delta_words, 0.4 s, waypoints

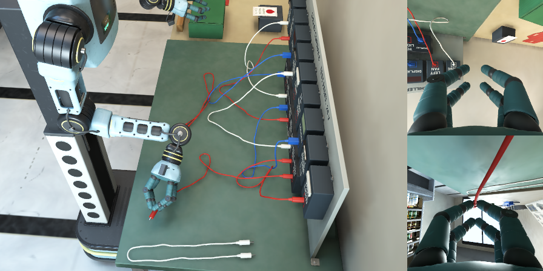R -146 1029 601, -33 54 -78, 92 0 -39, 3, tips 18 -9 131, 19 10 131, -19 7 130, -19 -6 131. L -4 884 1393, 89 38 25, -27 -1 96, 18, tips 18 18 131, 19 -17 131, -19 -17 131, -19 17 131. Base. Camera 1112, 0 76 65, 100 0 0

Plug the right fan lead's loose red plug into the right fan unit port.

R right 79 up 43 away 64 tipnear 1 ccw 28 close 3t500506498i500491496m500492497r500508497 L away 1 tipaway 0 open 1t500500500i500499500m500500500r500500500
